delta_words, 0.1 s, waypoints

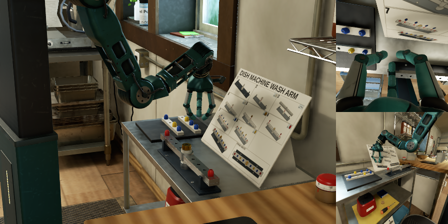R 116 509 1619, 0 100 0, -6 0 -100, 25, tips 0 -21 152, 18 10 152, -18 10 152. Base. Camera 621, 0 29 96, 100 -1 0

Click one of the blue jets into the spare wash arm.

R down 10 away 60 tipaway 1 ccw 1 open 1t500501500i500500500m500500500 B501500500
